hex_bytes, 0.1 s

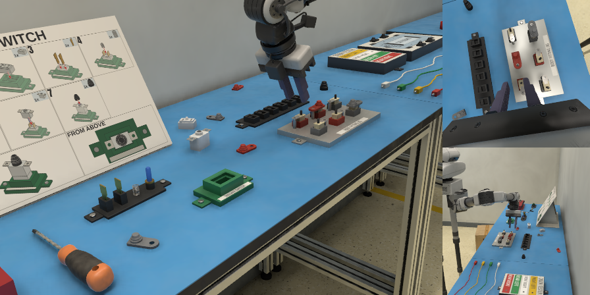R 148 296 958, 31 89 33, 72 0 -69, 30. Base. Camera 379, -2 40 92, 100 6 0

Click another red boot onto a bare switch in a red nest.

7797E17B786380573ABB1800800800
